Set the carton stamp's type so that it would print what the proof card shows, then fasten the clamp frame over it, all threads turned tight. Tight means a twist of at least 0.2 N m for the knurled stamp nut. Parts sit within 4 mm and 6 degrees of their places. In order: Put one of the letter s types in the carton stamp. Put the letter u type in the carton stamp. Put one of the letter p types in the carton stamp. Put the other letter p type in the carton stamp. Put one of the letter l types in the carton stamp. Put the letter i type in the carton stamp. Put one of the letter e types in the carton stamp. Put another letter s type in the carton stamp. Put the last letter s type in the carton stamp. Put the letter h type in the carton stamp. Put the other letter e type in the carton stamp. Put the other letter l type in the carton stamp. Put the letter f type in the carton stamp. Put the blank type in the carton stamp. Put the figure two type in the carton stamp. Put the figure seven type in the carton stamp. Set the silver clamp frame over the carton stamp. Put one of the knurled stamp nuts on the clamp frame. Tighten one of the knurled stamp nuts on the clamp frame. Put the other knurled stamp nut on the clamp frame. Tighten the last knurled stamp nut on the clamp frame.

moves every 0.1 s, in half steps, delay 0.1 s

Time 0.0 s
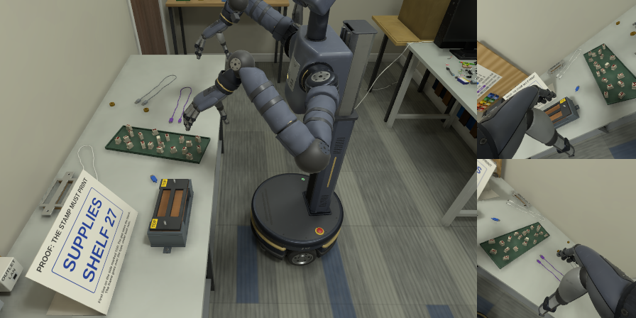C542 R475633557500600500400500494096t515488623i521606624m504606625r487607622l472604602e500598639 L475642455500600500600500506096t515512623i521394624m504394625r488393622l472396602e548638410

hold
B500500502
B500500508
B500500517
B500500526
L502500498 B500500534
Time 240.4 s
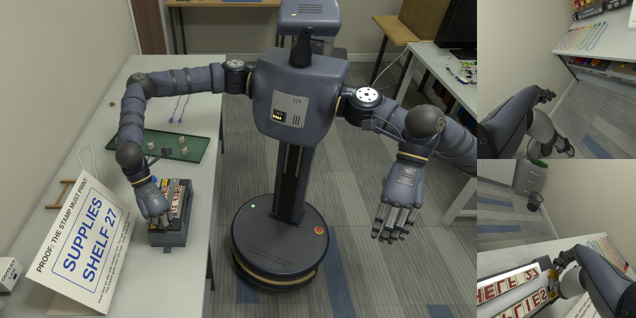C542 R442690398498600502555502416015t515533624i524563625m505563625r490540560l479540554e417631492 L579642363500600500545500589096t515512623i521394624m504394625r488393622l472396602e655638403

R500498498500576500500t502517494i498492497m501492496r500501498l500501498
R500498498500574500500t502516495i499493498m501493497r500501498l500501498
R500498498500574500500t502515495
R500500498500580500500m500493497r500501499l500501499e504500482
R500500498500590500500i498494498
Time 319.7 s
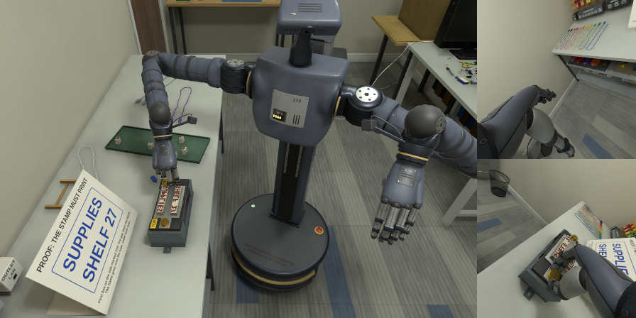C542 R444690442500600502511502401016t515533623i524563625m506564625r490542556l478542551e419633542 L579642363500600500545500589096t515512623i521394624m504394625r488393622l472396602e654638403

hold
Rt503517494i498491497m500491496
R500498500t504519493i498490497m500490496
Rt503516495i499492497m500492497
R500498500500488500500t501506498i499497499m500497499
R500498500500474500500t500499500i500501500m500501500
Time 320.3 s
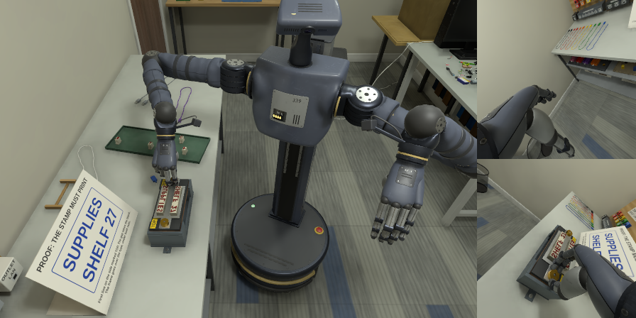C542 R444690442500600502501502400016t515532623i524563625m506564625r490543556l478542551e419633541 L579642363500600500545500589096t515512623i521394624m504394625r488393622l472396602e654638403

R500498500500458500500t499498500i500502500m500502500
R500498500500442500500t499498500i500503500m500503500
R500498500500430500500
R500500500500420500500i499500500e489490465 Le500500498
R498500500500410500500i500499500
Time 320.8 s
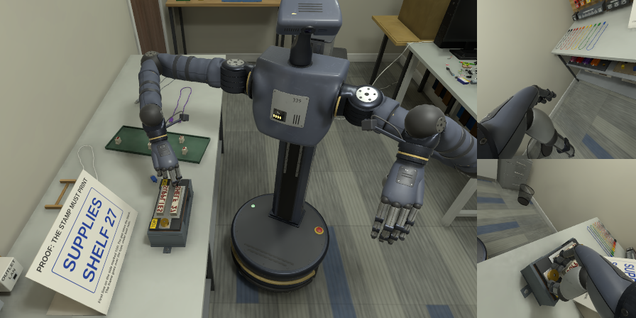C542 R444689442499600501548502413023t515529624i524567625m506566625r490543556l478542551e419633540 L579642363500600500545500589096t515512623i521394624m504394625r488393622l472396602e655638403

R500500500500402500500
R500502500502396500500
R500500498500392500500e487490407
R500500498500392500500t500498500r500498502l500499502
R500500500500394502500i500501500r500498504l500499504e499488402
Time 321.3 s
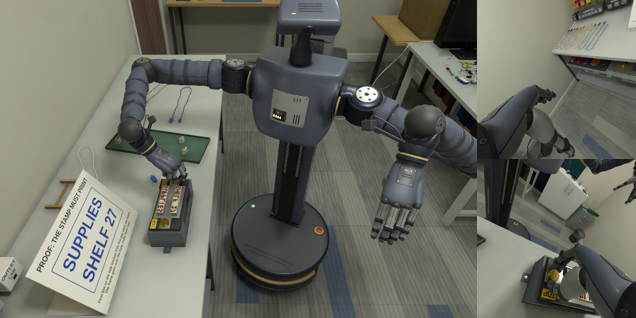C542 R443689441498600500599501486022t515529624i524566625m506567625r490543556l478542551e415631521 L579642363500600500545500589096t515512623i521394624m504394625r488393622l472396602e654638403

R500502500500400502500r500499504
R500500500500406502500r500499504l501499504
R500500500502420502500t500499500r500499504l501499504
R498500500502436502500r500499505l501499503e509490449
R498502500500458502500m500501500r500499503l500500502 Le502496502
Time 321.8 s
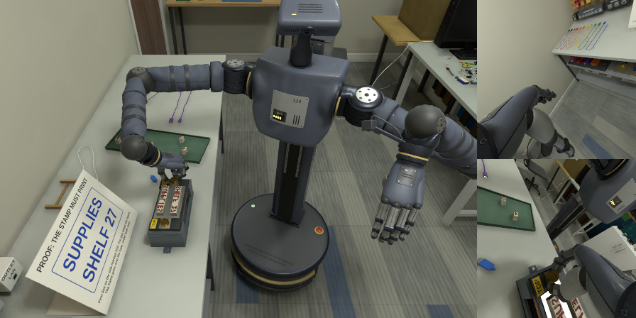C542 R443689441499600499577501564025t514527624i524567625m506567625r490540563l479539557e416630500 L579642363500600500545500589096t515512623i521394624m504394625r488393622l472396602e654639403

R500500500500482500500r500500502l500500502
R500500502500496500500r500500501
hold
Rt501499501i500501500
hold
Rt501503500i500496500m500496500
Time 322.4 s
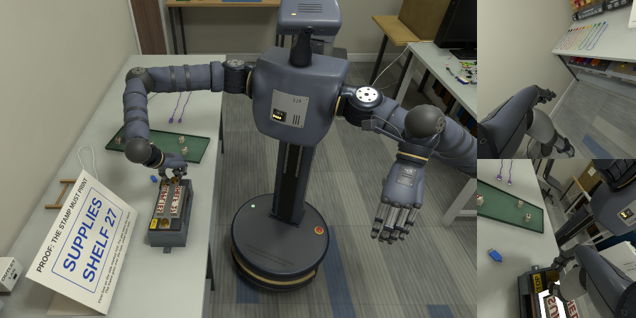C542 R443690441499600499567502574027t515526624i524567625m506568625r490540566l479539560e416628496 L579642363500600500545500589096t515512623i521394624m504394625r488393622l472396602e655638403

R500500500500504500500t500505500
R500500500500510500500t500505500i500496500m500496500
R500500500500518500500t500502500i500499500m500499500
R500500500500530500500t501510497i499496499m500495498r500500499l500500499
R500500500500550500500t502519493i498491497m500490496r500500497l501500497
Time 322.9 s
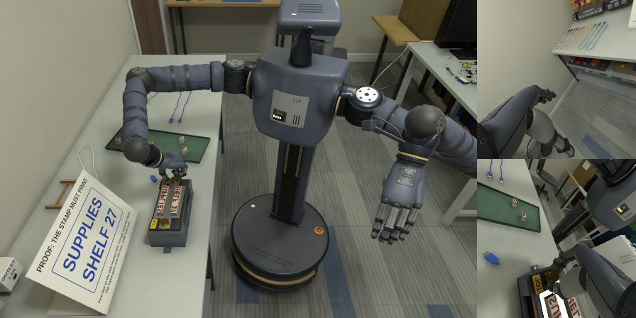C542 R443689441499600499574502567020t515530624i524564625m506565625r490540566l479539560e416628497 L579642363500600500545500589096t515512623i521394624m504394625r488393622l472396602e655638403

R500500502500568500500t503521492i498490496m499489495
R502498502500584500500t502519493i498489496m499489496r500500497l501500497
R502498502500596500500t502518494i498490497r500500497e496500583
R500498502500602498500t502520493i498489497r500500497l500500498
R500498500498604498500r500500497l500500498
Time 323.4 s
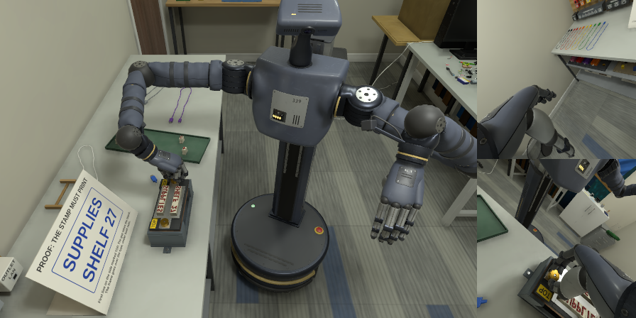C542 R443690441498600500600502501016t515532624i524562625m505563625r490540561l479539555e414630512 L579642363500600500545500589096t515512623i521394624m504394625r488393622l472396602e655638403

R500498500498604500500t502521492r500500497l500501498
R500498500500602500500t502522492i498488496m500489495l500501498
R500498500500596500500r500501498l500501498
R502498500500592500500t502520493i498489497m500490496l500501498
R502498500500586500500
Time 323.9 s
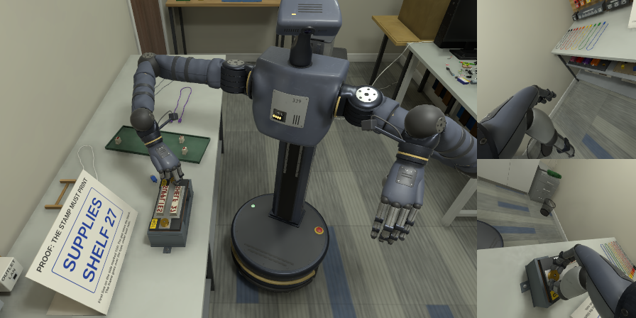C542 R444690442498600502561502421016t515532624i524562625m506563625r491540557l479541552e417632534 L579642363500600500545500589096t515512623i521394624m504394625r488393622l472396602e655638403

R502498500500580498500t502518494i498491497r499501499l500501499
R502500500500570498500t502517495m500492497
R500500500500558500500t502516495i499492497r499502499
R500498500500534500500t502515495
Rm500493497
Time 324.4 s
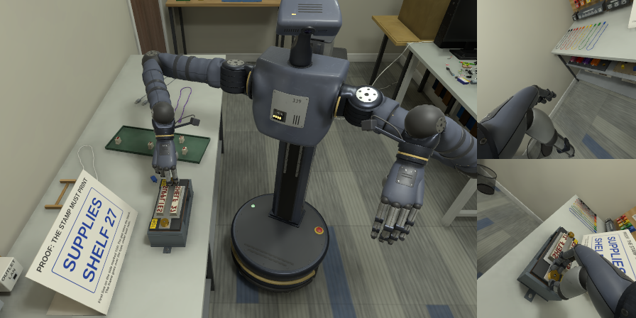C542 R444690441500600502502502400016t515532624i524562625m505563625r490542556l478542551e419634541 L579642363500600500545500589096t515512623i521394624m504394625r488393622l472396602e655638403

R500498500500502500500t502514496i498493498
Rr500501500
Rt502515495
R500500500500498500500t501509497i499495498m500495498
R500498500500488500500t500503499i500498499m500498499
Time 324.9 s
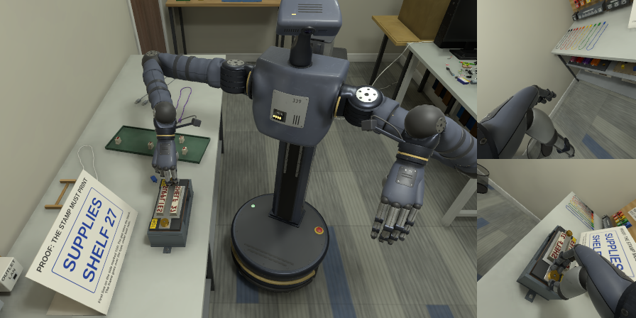C542 R444690441500600502500502400016t515532624i523562625m505563625r490543556l478542551e419634541 L579642363500600500545500589096t515512623i521394624m504394625r488393622l472396602e655638403

R500498500500472500500t500499500i500501500m500501500r500499500
R500498500500454500500t500498500i500502500m500502500
R500500502500442500500t500497500i500503500m500504500
R500500502500430500500
R498500500500420502500i500502500e488488463 Le500500498
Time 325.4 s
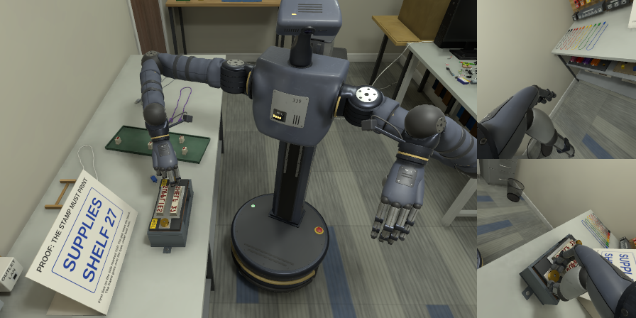C542 R444690442500600502537502407023t515528624i524565625m505567625r490542556l478542551e419633541 L579642363500600500545500589096t515512623i521394624m504394625r488393622l472396602e655638403

R498500498500410500500t500499500r500499502l500498502
R500502498500400500500
R502502500500394500500m501500500r500500503l501499503
R502500500500392500500t500499500i500501500m501500500r500500504l501499503e489488405
R500500500500392500500 Le500500500
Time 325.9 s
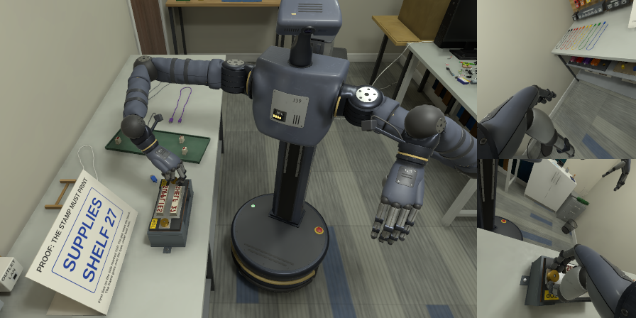C542 R444690441498600500595502469025t515527624i524567625m506568625r490541559l478540554e415631525 L579642363500600500545500589096t515512623i521394624m504394625r488393622l472396602e655638403

R498498500500394502500l500500502
R500500500500400502500r500500502l500500502
R500502500500408502500r500500502
R498502500502422502500r500500502l500500502
R498500500502436502500r500500502e509492449
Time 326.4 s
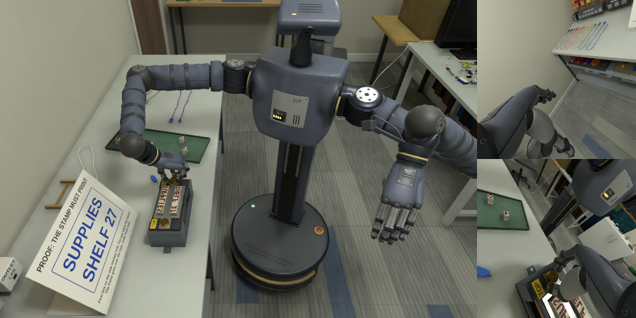C542 R444689441499600498583502556026t515526624i524568625m506568625r490541563l478539557e415629502 L579642363500600500545500589096t515512623i521394624m504394625r488393622l472396602e655638403

R498500500500460502500r500500502l501500502
R500500500500484502500
R500500502r500499501
Rr500499501
Rt500501500i500499500m500499500
R500500500500502500500t500504500i500496500m500496500
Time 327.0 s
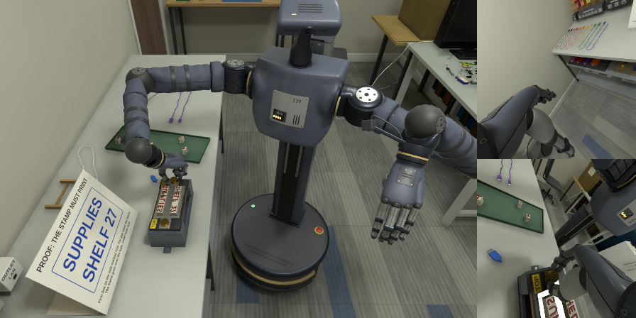C542 R443689441499600499567502574026t515526624i524568625m506568625r490540566l479539559e416628496 L579642363500600500545500589096t515512623i521394624m504394625r488393622l472396602e654638403

R498500500500506500500m500496500
R498500500500516500500t500503500i500496500m500495500
R500500502500526500500t501504499i500499499m500498499
R500500502500542500500t502515496i499494498m500494497r500500497l500500498
R500500500500560500500t503525491i498490497m499490495
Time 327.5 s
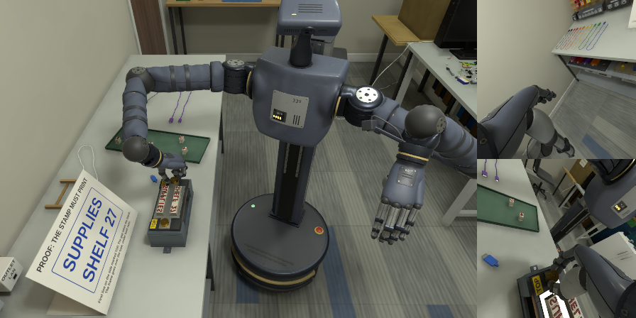C542 R443689441498600499577502563019t514529624i524563625m506563625r490540566l479539559e416629498 L579642363500600500545500589096t515512623i521394624m504394625r488393622l472396602e654638403

R500500502500578500500t504526490i498489496m499489495r500500497l501500497e492504565
R500500502498592498500t504526489i498487496m499488495r500500497
R500500502498600498500t505528488i498486495m500487494r500500497l501501498
R502498502500604500500r500500497l500500498e503504596
R502498502500604500500t504525490m500488495r500500497l500500498
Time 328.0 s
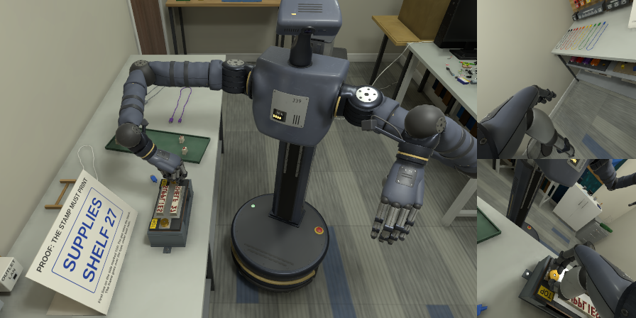C542 R443690441498600500599502490016t514532623i523563625m506563624r490540561l479540555e414631515 L579642363500600500545500589096t515512623i521394624m504394625r488393622l472396602e654638403

R502500502500604500500t504524491i498487496m500489495l500500498
R502498502498600500500t504522492i498489497m500490496r500501497l500501498
R502498502498594500500t504520492m500491496l500501498
R502500500498588500500t504519493i499490496
R502500500500584500500t503518494i499490497m500491497r499501499l500501499
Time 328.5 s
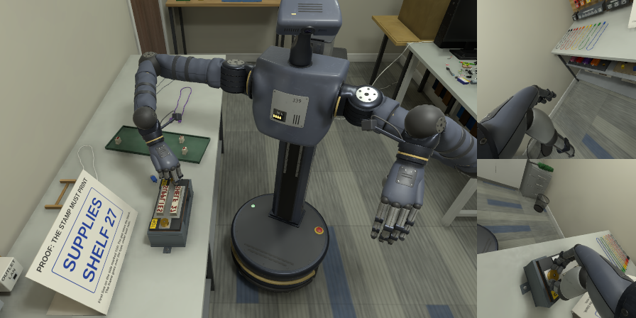C542 R444690442499600502553502415016t514532623i523564625m506563624r490541557l479541552e418632536 L579642363500600500545500589096t515512623i521394624m504394625r488393622l472396602e655638403

R502500500500574500500t503517494i499491497m500492497
R502500500500564500500t503519493i498490497r500502499
R502498500498544500500m499491496
R500498500500520500500
Rt504520493m499490496
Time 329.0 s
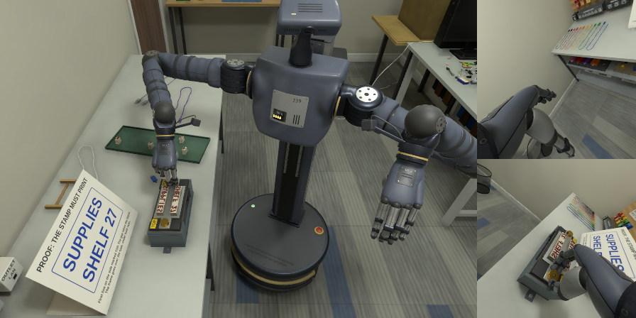C542 R444690442500600501500501400016t514532623i524563625m506563625r490543556l478542551e419633541 L579642363500600500545500589096t515512623i521394624m504394625r488393622l472396602e655638403

hold
Rt504523492i498487496m500488496
R500500500m500489496
R500500500500498500500t502516495i499491497m500492497
R500500500500486500500t500505499i500498499m500498499
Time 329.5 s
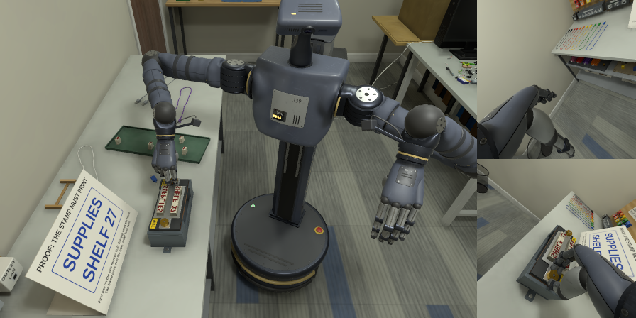C542 R444690441500600502500502400016t515532624i523563625m506562625r490543556l478542551e419633541 L579642363500600500545500589096t515512623i521394624m504394625r488393622l472396602e655638403

R500500500500470500500t500499500i500501500m500501500
R500500502500454500500t500498500i500503500m500503500
R500500502500440500500t499498499
R500500500500428500500m500502500
R500500500500418500500e488488463 Le500500498
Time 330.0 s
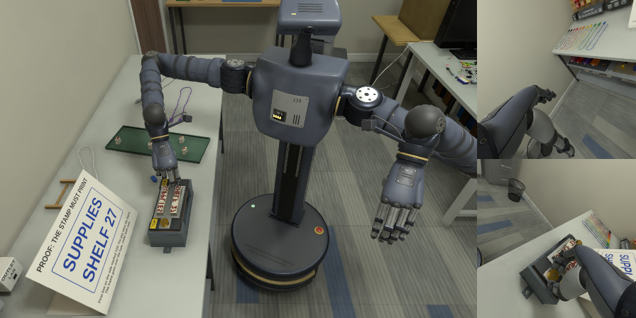C542 R444690442499600502538502407022t515529624i524566625m506565625r490543556l478542551e419633540 L579642363500600500545500589096t515512623i521394624m504394625r488393622l472396602e655638403

R500500500500408500500i500499500m500500499
R500500500500400500500
R500500500500394500500e486488413
R500500500498392500500
R500500498498394500500
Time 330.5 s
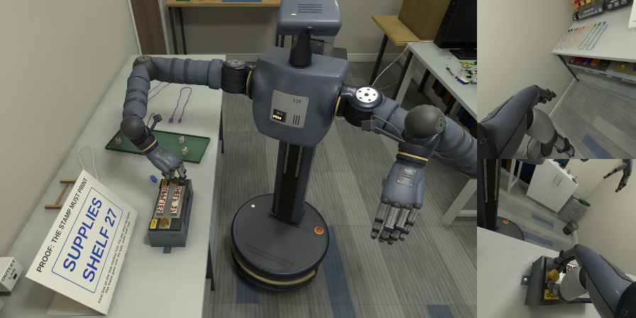C542 R443690442498600501596502471022t515528623i524566625m506566624r490543556l478542551e415631525 L579642363500600500545500589096t515512623i521394624m504394625r488393622l472396602e654638403

R500500500500394500500e499490406
R500500500500400502500t500499501i500501500m500501501r500497503l500499504
R500500498500410502500t500498501r500498506l500499503
R500502500500424502500
R498502500500438502500i500501500r500499503l500500502e508490457
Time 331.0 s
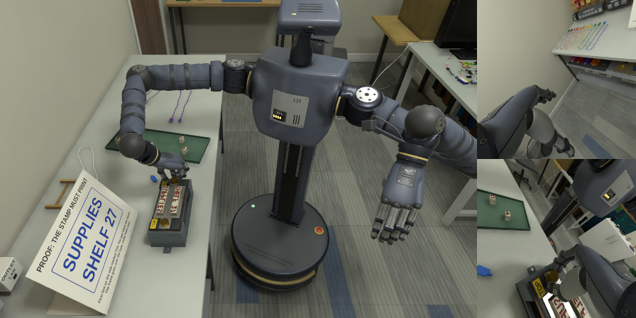C542 R444689441499600498582502557025t515527624i524566625m506567625r490540560l478541554e415629502 L579642363500600500545500589096t515512623i521394624m504394625r488393622l472396602e654638403

R498500500500462502500m500501500r500499503
Rr500500502
Rr500500502l500500502
Rr500500502
hold
Rr500500502l501499502
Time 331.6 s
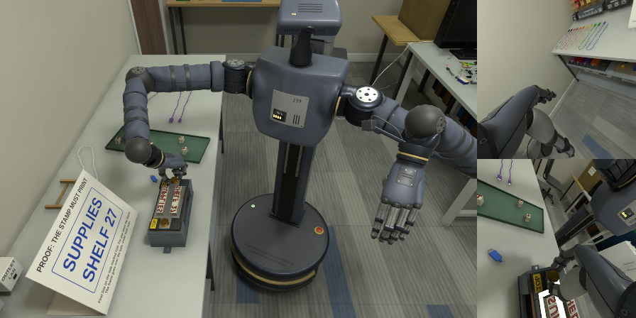C542 R443690441499600498567502574026t515527624i524567625m506568625r490540565l478540557e416628496 L579642363500600500545500589096t515512623i521394624m504394625r488393622l472396602e654638403

Rt500504500i500497500m500495500
R502500500500504500500l501499502
R502500500500510500500t500504500i500497500m500495500
R500500500500520500500t500499500i500496500m501500500
R500500500500534500500t501509497i499497499m500496498r500501499l500500499
R500500500500552500500t502520494i498493498m500491496r500500497l500500497
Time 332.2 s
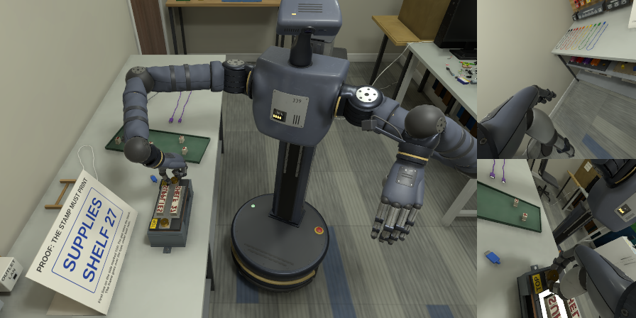C542 R443690441498600499573502569020t515529624i524564625m506564626r490540566l479539560e416628497 L579642363500600500545500589096t515512623i521394624m504394625r488393622l472396602e654638403

R500500500500570498500t503524492i498491497m499488495
R500498502500586498500t503522492r500500497l501500497e493502573
R500498502500594500500t503522492i499489496m499488495r500500497
R502498502500594500500t503524491i498488496r500500497l501501498
R502498502498586500500t503525490i498487496m500487495r500500497l500500498
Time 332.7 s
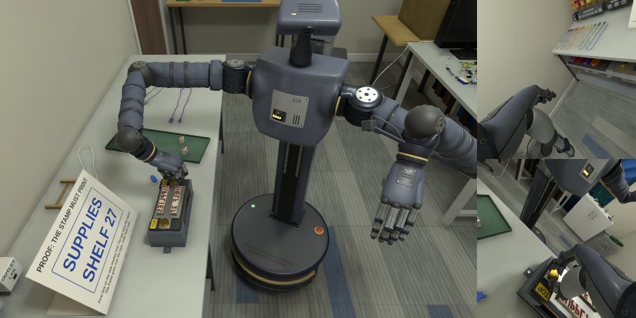C542 R443690441498600500600502509016t515532624i524563625m506563625r491540562l479539556e414629512 L579642363500600500545500589096t515512623i521394624m504394625r488393622l472396602e654638403

R500498502498572498500i498488496m500488495r500500497l500500498
R500498500500552498500t504523491i499489496l500500498
R502498500500526500500t504521492m499489495r499501498l500501498
Rt503520493i498491497m500490496
Rt503519494r500501498l500501499
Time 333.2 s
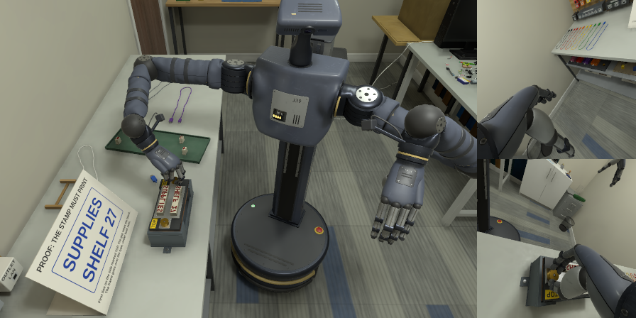C542 R444690441499600501589502454016t514532624i524563625m506562625r490540558l479540553e415631527 L579642363500600500545500589096t515512623i521394624m504394625r488393622l472396602e654638403

Rt503518494m500491496r500501499l500501499
R500498500500494500500t502511497i499495499m499494498
R500498500500478500500t500502500i500499500m500499500r500500501l500499500
R500500500500460500500t500499500i500501500m500501500l500499501e496490462
R500500500500440500500t499498500i500502500m500502500
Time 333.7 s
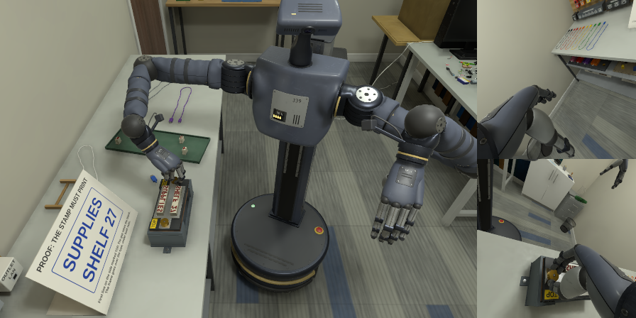C542 R444690441499600501592502460018t515531624i523564625m506563625r490541557l478541551e415631525 L579642363500600500545500589096t515512623i521394624m504394625r488393622l472396602e654638403

R500500500500420502500t499498499i500503499m500503499
R500500500500402502500
R500500500500392500500i500501500m500502500e505488403
R500500500500392500500t500498500i500499500r500499501l501500501
R500500500500402502500i500499501r500499504l501498503
